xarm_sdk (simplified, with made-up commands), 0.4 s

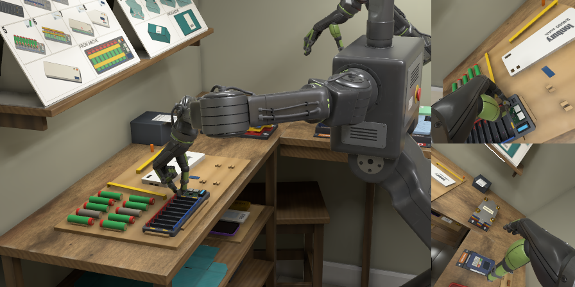R 267 -381 267, 0 0 -100, 100 0 0, 96, tips 15 -12 123, 21 106 124, 4 106 125, -13 107 122, -28 104 102. L 455 260 38, -24 -2 -97, -97 -8 24, 2, tips 15 -35 124, 16 -58 125, 7 -45 63, -10 -42 56, -22 -42 51. Base. Camera -307 1585 721, 41 -84 -35, -90 -43 -3
right.set_servo_cartesian([267.0, -380.6, 266.6, -179.9, -0.1, 90.0])
right.set_gripper_position(850)
right.move_thumb(14.9, -12.0, 123.1)
right.move_index(21.1, 105.6, 124.2)
right.move_middle(3.9, 106.3, 125.3)
right.move_ring(-12.5, 106.7, 121.6)
right.move_little(-28.2, 104.4, 102.2)
left.set_servo_cartesian([454.6, 260.4, 38.4, 166.1, 0.1, -85.1])
left.set_gripper_position(14)
left.move_thumb(15.1, -35.2, 124.1)
left.move_index(15.8, -58.3, 125.0)
left.move_middle(6.8, -45.4, 63.0)
left.move_ring(-10.1, -42.2, 56.1)
left.move_little(-21.8, -41.5, 51.2)
base.move(0.0, 0.0, 0.0)

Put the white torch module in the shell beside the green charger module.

right.set_servo_cartesian([266.9, -380.4, 266.7, -179.9, 0.0, 90.0])
left.set_servo_cartesian([451.3, 260.9, 37.0, 174.7, 0.3, -85.0])
left.set_gripper_position(0)
left.move_thumb(16.0, -44.8, 121.2)
left.move_index(16.9, -49.4, 122.1)
left.move_ring(-10.4, -42.1, 56.2)
left.move_little(-21.1, -40.7, 51.9)
